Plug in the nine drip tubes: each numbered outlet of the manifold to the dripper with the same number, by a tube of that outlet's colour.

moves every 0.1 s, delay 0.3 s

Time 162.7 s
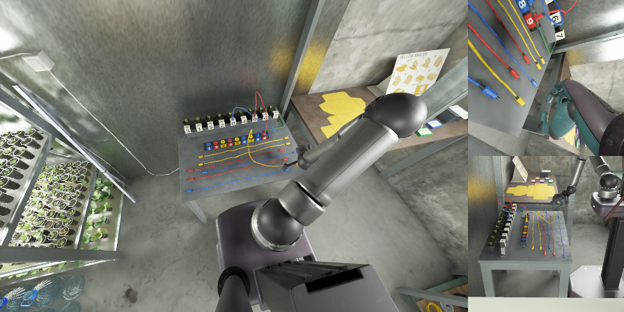C557 R595692369554584506490500599011t517528607i517566608m507543574r490540566l479539559e581562317 E488558

R499510501e505510505
R497520503500501500500e509521511
R496533504500502500500
R496539505500503500500
R497538504
R497534503
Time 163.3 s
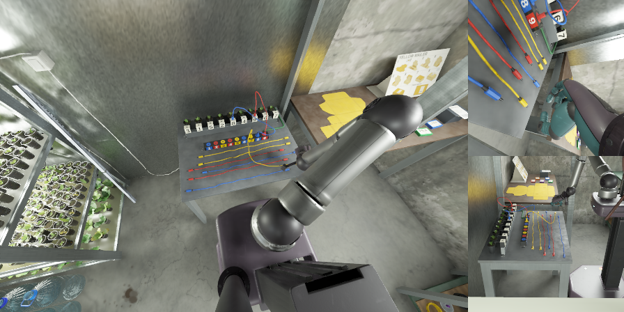C557 R594695370554584506490500599011t517528607i517566608m507543574r490540566l479539559e582564319 E488558

R498526501500501500500
R499520500
R500515499
R499511499e505513502
hold
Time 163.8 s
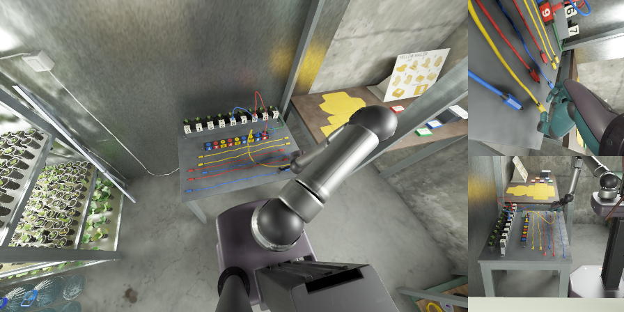C557 R593710371554584504493500600011t517528607i517566608m507543574r490540566l479539559e586578326 E488558

R499503499
hold
hold
R499502498t501505500i501496500
R499501498
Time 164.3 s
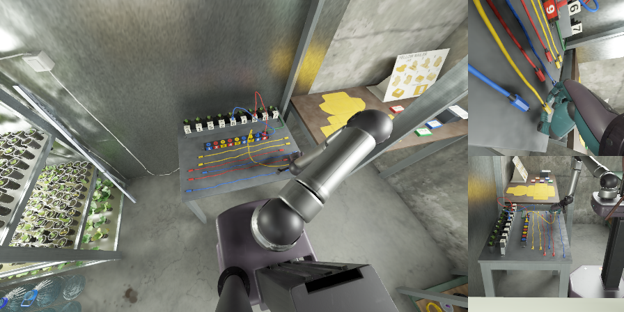C557 R593713372554584504493500600011t517528606i517565607m507543574r490540566l479539559e587583328 E488558

Ri501495500
hold
Ri500496501
Rt500502500i500496501
Ri500496501
R499500498t500500499i500499500
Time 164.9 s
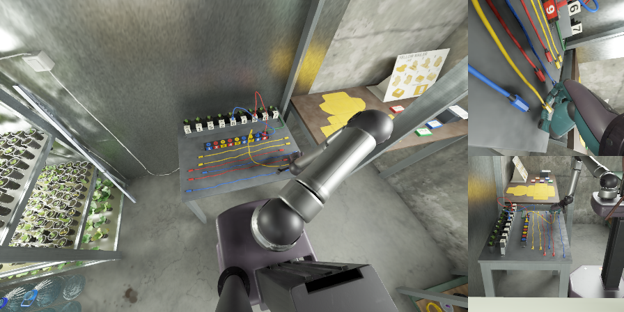C557 R593713372554584504493500600004t517533606i518561607m507543574r490540566l479539559e587583327 E488558

R500499498t501503498i501496498m500500498r500500498l500500499
R500496498t501507496i501493496m500500497r500500497l500500497
R500492498t501508496i501492496m500500497l501500497
R500489499t500506498i501494497m500500497r500500497
R499490499t500503500i501496499m500500497r500500497l501501498
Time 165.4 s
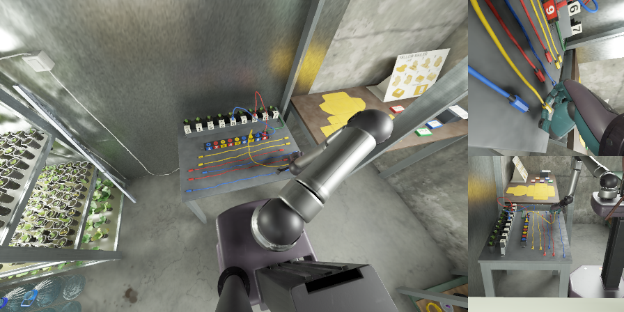C557 R593713372554584504493500600003t517533606i518559607m507543574r490540566l479539559e587582327 E488558

R499492499m500500497l500500498
Rt500503499m500500497r500500497l500500498
Rm500500497l500500498
R500499499m500500497r500500497l500501498
hold
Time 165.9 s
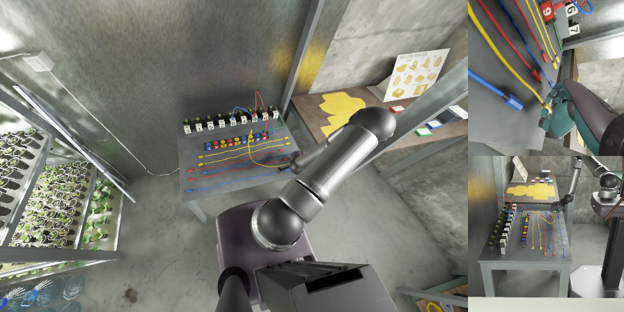C557 R593710372554584504493500600002t518534606i518559608m507544569r490540561l479540556e586579327 E488558

Rm500501498r499501498l500501499
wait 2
R499488500t501507497i501493496r500502500
R499475501501501500500t501512494i502489493m500500501
R498456504504503500500t501513493i502488492m499500500r500501499l500501499e488463485
R497444506508507500500t502514493i503486492m500500499r500501499e484455481
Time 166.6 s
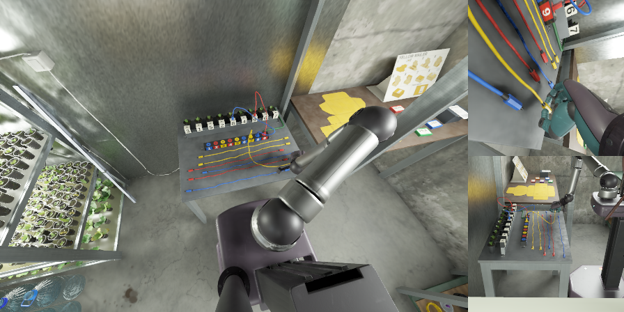C557 R593709371554584504493500600002t518534606i519558608m507545564r490541557l478541552e586579326 E488558

R496435510513512500500e480455480
R494431515517517500500e476457484
R492432520519521499500r500500499e471463491
R490434525520524498500t502517491i504484490e468470499
R489438532519525496500t502519488i504482487e465477507
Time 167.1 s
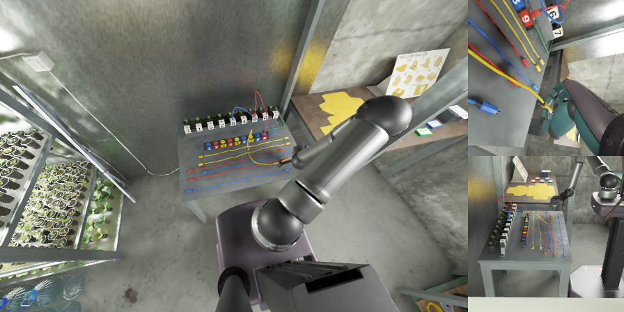C557 R592693374554584506499493600001t518535606i518558608m506545563r490543557l478542551e581566321 E488558

R486442538518526495500t503522486i505480485e464484513
R484448546514526496500t503524483i506477482e465491518
R482454552510525500500t503527481i506475480e469496519
R482463555510520509500t503525482i506476480m500501499e480498513
R483471553512515517500t503523485i506478483l500500499e493500505
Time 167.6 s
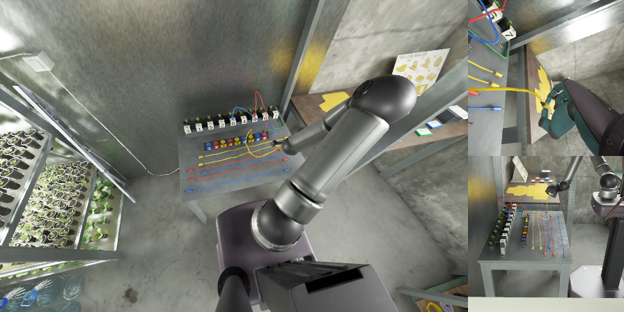C557 R590667385560579510529467590001t518535606i518558608m507545563r490543556l478542551e569553321 E488558

R486479548516509523500t503518489i505481486
R489485544519505525500t503520488i505479485
R490490541521503525500t503523485i505477482
R490493540522502524500t503520487i505479484
R490496539522502524500t503523485i505477482
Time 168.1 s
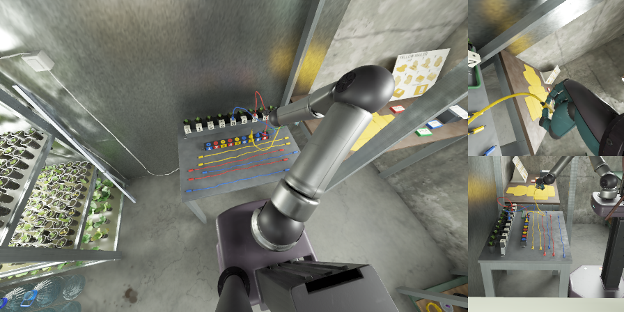C557 R584654404555583506553459574000t518536606i518558608m507545562r490543556l478542551e562552325 E488558

R490499539522502525500t503520487i505479484e522519503
R491502537521503526500t502517490i504481487e524523505
R491504537520504526500i504482487e525527506
R491506535520505526500
R491508534520505526500t503520488i505479484
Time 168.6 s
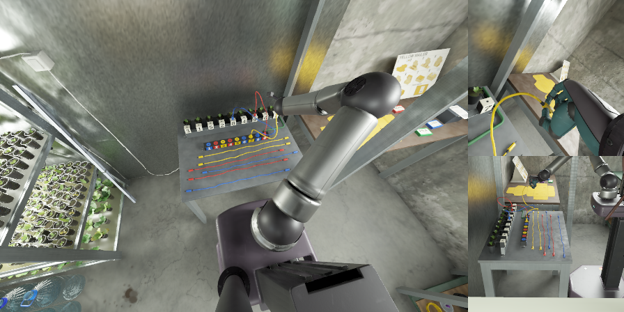C557 R578651424523592533572461558000t518536606i519558608m507546562r490543556l478542550e568556325 E488558

R491511532521506525500t502517490i504481486
R491514531522506524500t501513493i503485490
R491517530523508523500t501512494i503486491
R491520528524508522500t502515492i503484488
R492524526525508521500e520567514
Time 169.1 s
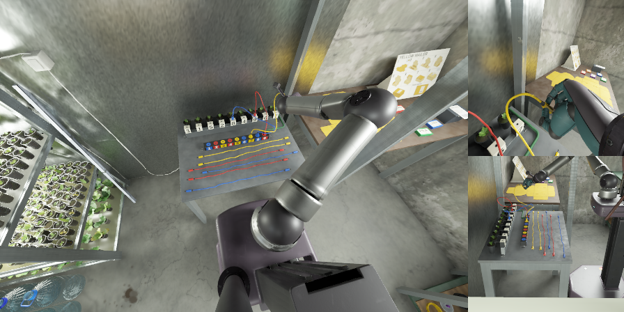C557 R574653438497584555585473545001t518536606i518558608m507546562r490543556l478542550e577568328 E488558

R492528525525507520500
R492536524526507519500t502518490i504481486
R492542522525507517500t503520488i505479484
R492545517519505512500t503523485i505477481
R494542511513504507500t504525483i506475479
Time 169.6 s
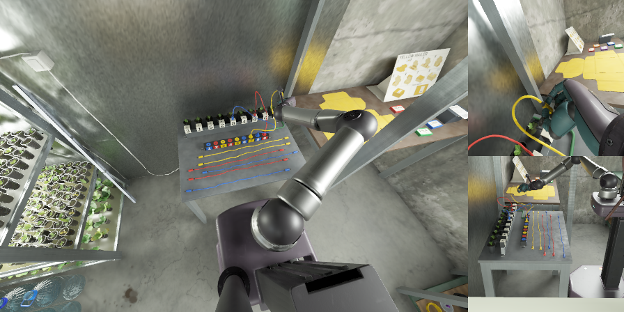C557 R570661452482555581596490528001t518536606i519558608m507546562r490543556l478542550e585591333 E488558

R496532505t504526482i506475478
R498523502
R499514500
R500509500
R499506499
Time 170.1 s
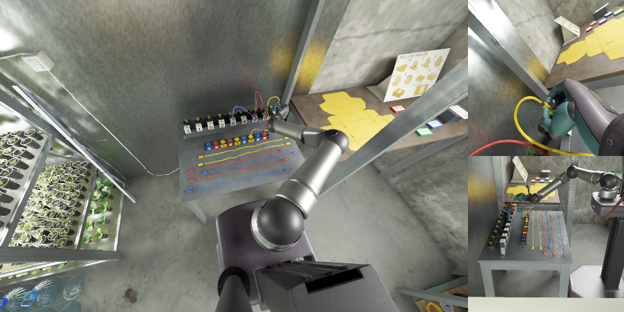C557 R568677460481530593598500520000t517536605i519558608m507546562r490543556l478542550e583617339 E488558

R499504499
R499502499
hold
hold
hold
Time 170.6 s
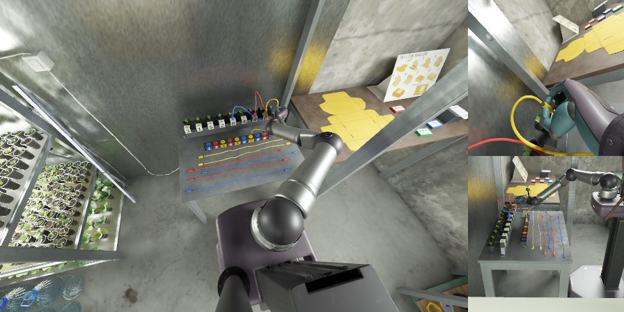C557 R568681460481530594598500520000t517537605i519558608m507546562r490543556l478542550e582620340 E488558

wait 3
R499500499503500502500
R499501499505500503500t505525483i507474477
R499502499507500503500
R499502499508500503500
R499503499508500503500e498518499
R498503499508500503500
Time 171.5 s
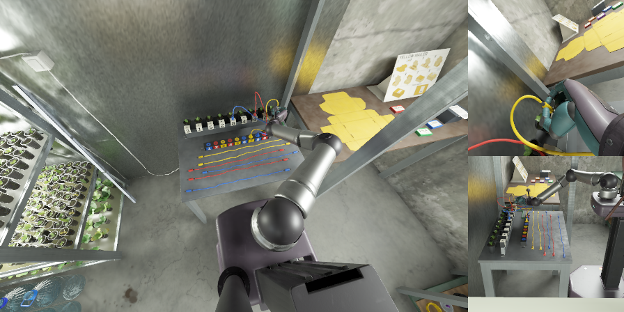C557 R568682460481527594598501520000t517537605i518558608m507546562r490543556l478542550e582622339 E488558

R499504499t503522487i506477481
R499504499t503518490i505480484m500500498r499501498l500501499
R499504499t502514493i504483487
R499505499t501510496i503486490m500500499
R499505499m500500501r500500501l501500501
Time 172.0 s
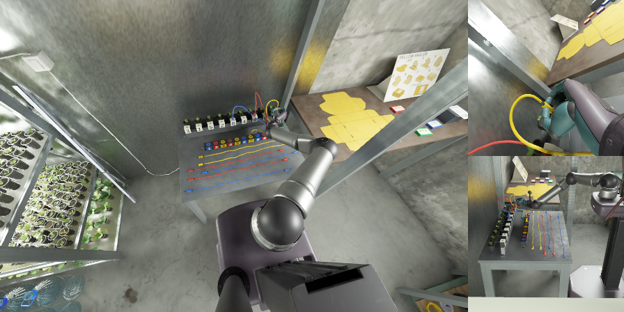C557 R568683461480517597598502520000t518536605i518558608m507546562r490543556l478542550e581628339 E488558

R499506499
R499506499t502513494i503485489l501499501
R499507499t502516492i503482487m500500501
Rt503519489i504480484
Rt503522487i506478482
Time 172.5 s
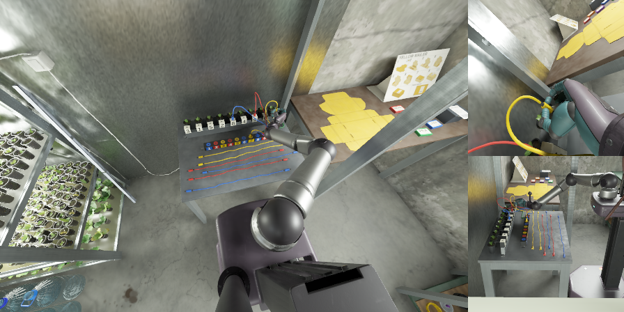C557 R568685461480516597598502520001t518535606i519558608m507546561r490543555l478543550e581629339 E488558

Rt503524485i506476479
Rt503526483i506475477
hold
R497503498
Rt503525484
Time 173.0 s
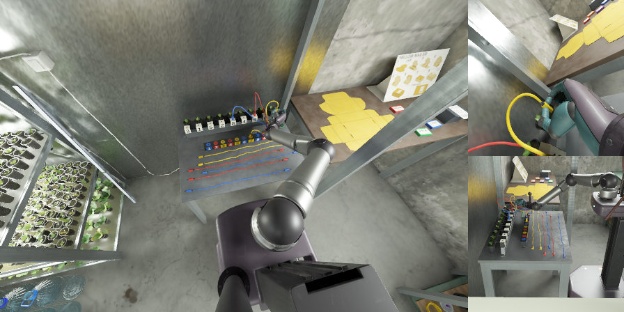C557 R568686461480516597598502520001t519536605i519558608m507546562r490543555l478542550e580630339 E488558

hold
R497502498498500496500
R495501498493500489500
R495500497491500486500
R495500497492500489500
R497502497
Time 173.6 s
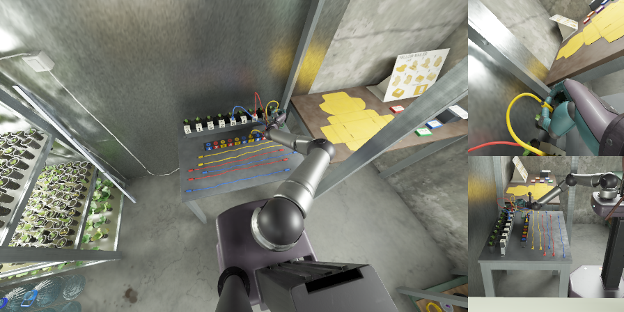C557 R568686461480517597598501520000t519537606i519558608m507546562r490543555l478542550e580630340 E488558

R498503498
R497506498i507473476
R497509497
R496512497
R495514497
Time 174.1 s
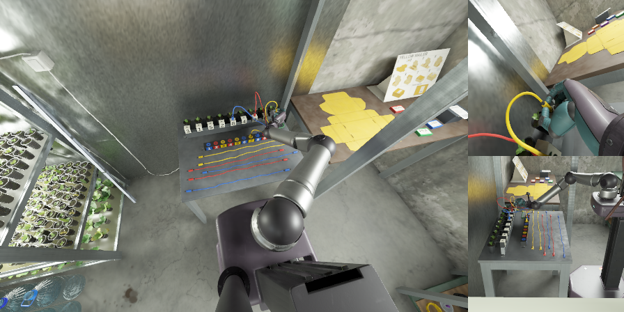C557 R567686461483527595598491520000t519537606i519559608m507546562r490543555l478542550e579626341 E488558

R494516497
R493518496t502525481i506473479
R493519496
hold
hold
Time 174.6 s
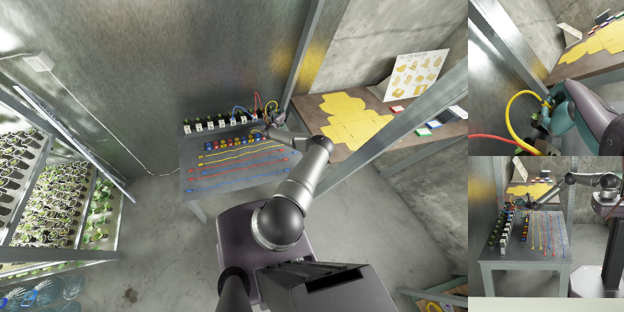C557 R567687461484527595598490520000t520538605i518559608m507546562r490543555l478542550e578627342 E488558

hold
hold
R498506499t499513492i502483491
R502500500t499500500i500499500
R502498501t499498500i499502500e504501497
R502496500t499496501i498503500e504500497
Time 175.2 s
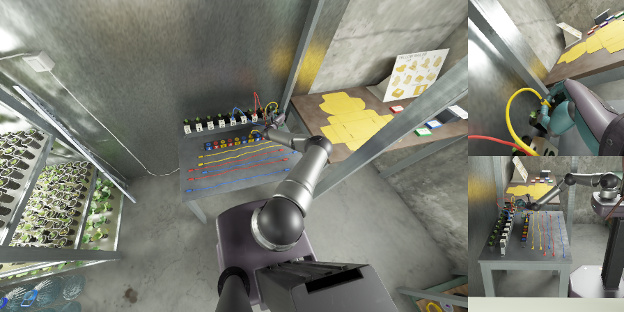C557 R567689461484527595598490519000t523540605i519561608m507546562r490543555l478542550e578628343 E488558

R502490491t498492501i499506500m500499503r500499502l500499501
R502479480t496490501i498506499m500497505r501496504l501498505
R498464469499500500500t496493501i499502499m500498508r500499505l500499504
R493453464498501499500m500499507r500499503l501498504
R483447461494501499500t498500500i500498500m500501506r500501505l501499504
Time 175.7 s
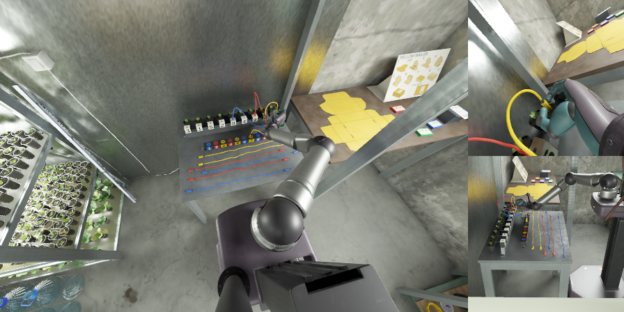C557 R568688460483528594598491520005t522534606i519564608m507545563r490543556l478542551e579627340 E488558

R474446460491501499500l501499504
R466448459487501498500e508444488
R460453458485501498500m500500501r500500502
R455459456484501498500l500500501
R451466454483501498500r500499501
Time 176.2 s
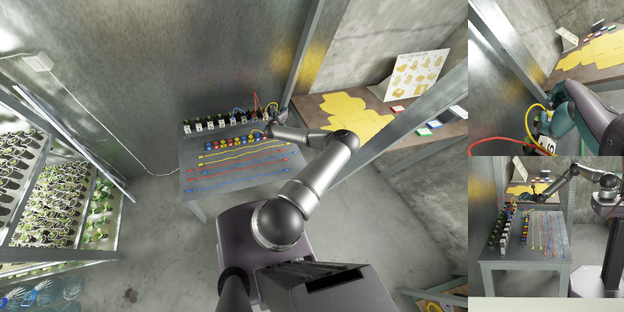C557 R564671447484533593598491519012t518528606i518566608m507544573r490541563l479539558e588611334 E488558

R449472453483501498500r500499501
R447476452482501498500e482465504
R446480452482500498500e479471507
R446483451482500498500e478476509
R446486451482500498500e474480513
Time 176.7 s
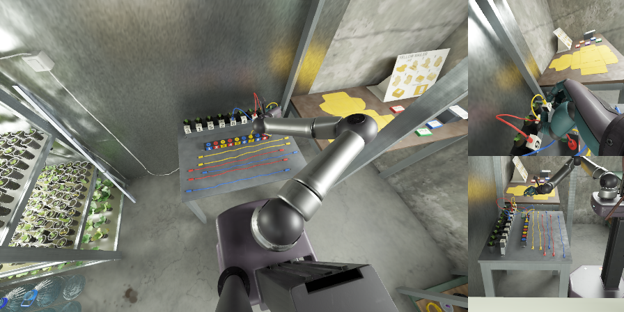C557 R545655428487554583598494519011t517528606i517566608m507544574r490540566l479539559e586591332 E488558

R446488450483501498500e471484516
R445490450483500498500e468488518
R445492450482499498500e467491519
R445495451482496497500e467494519
R446496451482492497500e464487515
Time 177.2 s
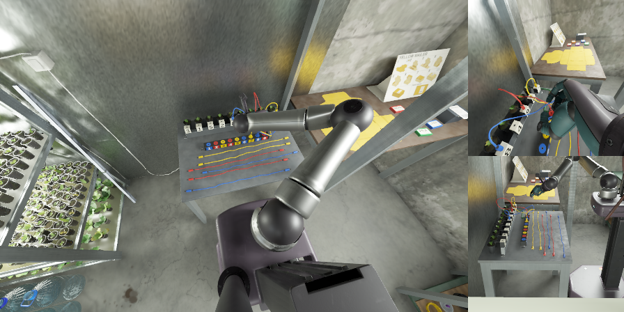C557 R523650409489572568598497520011t517528606i517566608m507544574r490540566l479539559e578581336 E488558

R447498451483486496500e465479509
R447499451484480496500
R448502450487476496500
R448504451490473497500
R449505451493472498500e475500510
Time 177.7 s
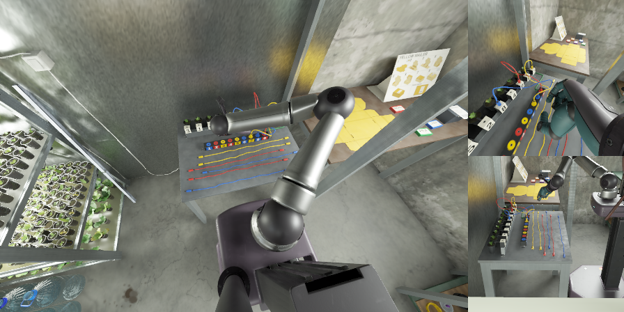C557 R504648392488585551596498527011t517528606i517566608m507544574r490540566l479539559e565576342 E488558

R449507451496472499500e473504512
R449510450498472499500e469506515
R450512451499472500500e465507515
R450516451500471500500e461508515
R451518452500471501500e459511514
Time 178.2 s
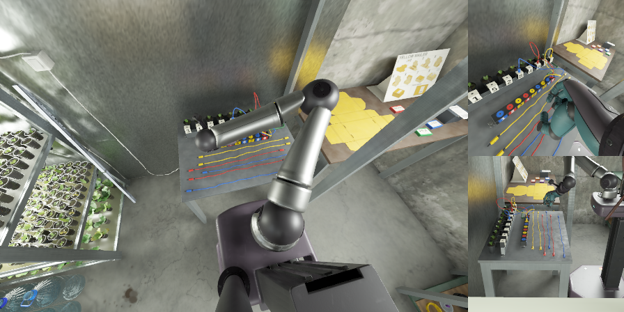C557 R480651370476592531578500562011t517528606i517566608m507544574r490540566l479539559e554572346 E488558

R452523453500471501500e456515514
R453526454499472501500e454518513
R455532456500472500500e453522513
R457537458500472500500
R461544461500472500500
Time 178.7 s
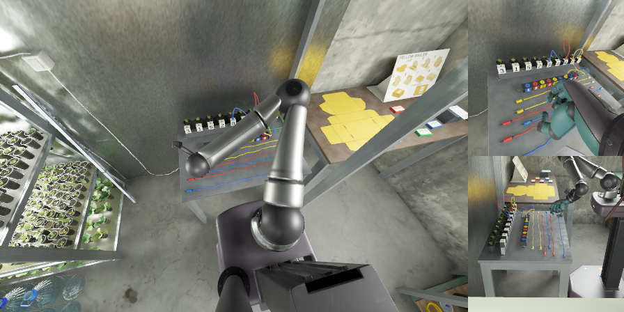C557 R461657353467592520552500586011t517528606i517566608m507544574r490540566l479539559e539576352 E488558

R464549465500472501500
R469555469500473501500e465538508
R474559474500476500500e468541507
R480559479500481500500e473545506
R486556485500487500500
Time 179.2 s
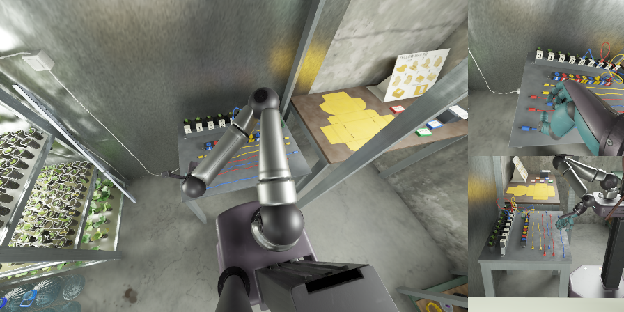C557 R442674336461592505512500599011t517528606i517566608m507544574r490540566l479539559e520586357 E488558

R491546490
R496535494500496500500
R499522497
R500514499
hold
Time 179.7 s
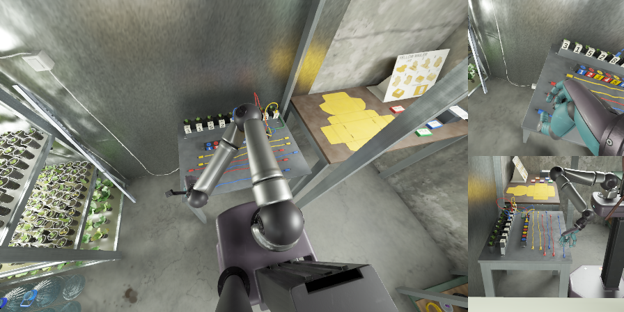C557 R434697329461592496490500599011t517528606i517566608m507544574r490540566l479539559e509602359 E488558

R501503499
hold
hold
hold
hold
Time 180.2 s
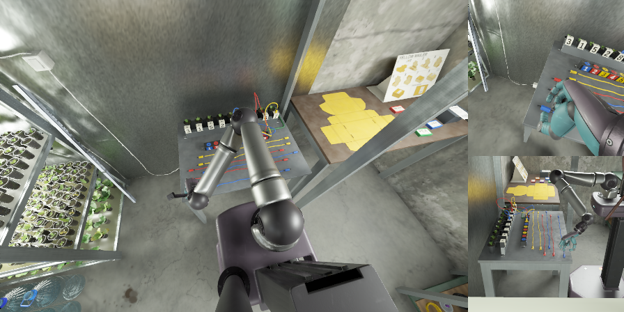C557 R434702328462592495489500599011t517528606i517566608m507544574r490540566l479539559e506607359 E488558

hold
R502499500
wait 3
R501499499
hold
hold
R501500499
R501501499
R501503499
R501503500
hold
hold
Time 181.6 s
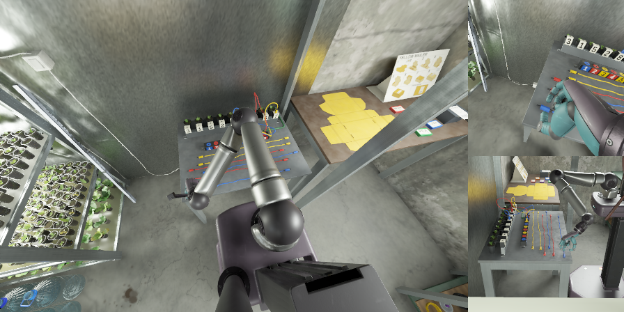C557 R434702328462592495489500599011t517528606i517566608m507544574r490540566l479539559e506607359 E488558

hold
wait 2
R502506505500500501500
R503513511
R504521513e508515502
R503523510
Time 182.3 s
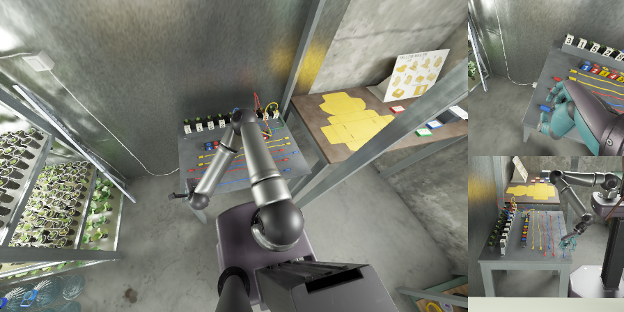C557 R434703328462592495489500599011t517528606i517566608m507544574r490540566l479539559e506608359 E488558

R502522506
R502518503
R501514501
R501510499
R501506499
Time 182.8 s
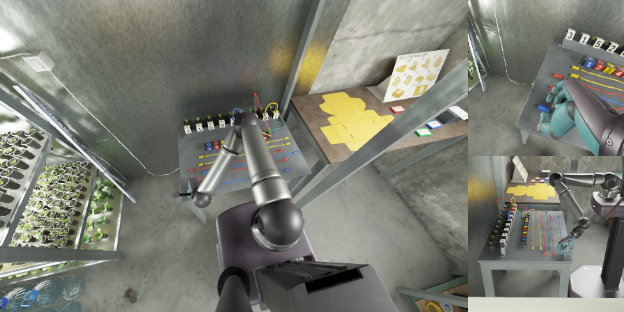C557 R435711332461592495489500599011t517528606i517566608m507544574r490540566l479539559e508613360 E488558

hold
hold
Rt500504501i500496501
hold
Ri500495501
Rt500503500i501495500
